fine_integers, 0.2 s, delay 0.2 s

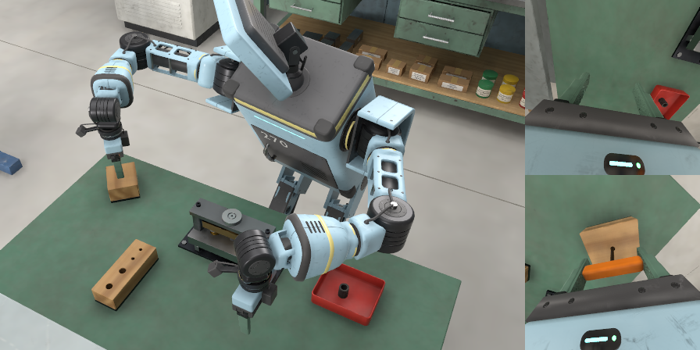R 410 -423 106, -1 -1 -100, -62 -79 1, 83. L 615 256 185, 0 0 -100, -99 -17 0, 78. Base. Camera 1128 655 1212, -58 -43 -69, -60 80 0
41023,-42299,10608,29597,-10255,-76,8312,61523,25626,18464,23965,-20256,-10,7793,0,0,0

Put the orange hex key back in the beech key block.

41022,-42299,10708,29599,-10254,-72,11000,61519,25635,18457,23978,-20255,3,7793,-1,20,3
